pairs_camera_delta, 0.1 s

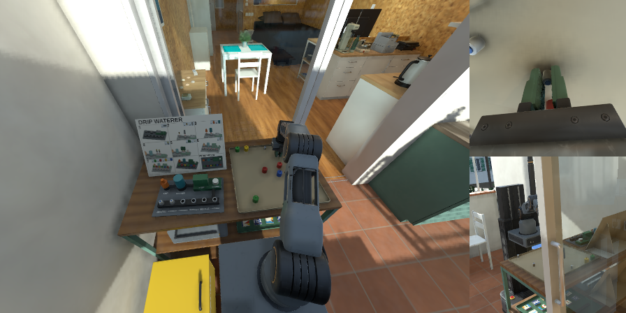R 257 -17 927, 0 68 73, 100 0 -1, 12. Base. Head -7 47. Camera 693, 0 -68 -73

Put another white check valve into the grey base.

position x=-2 y=-2 z=-5 grip=-12 | base forward=+0 left=+0 turn_left=+0.0
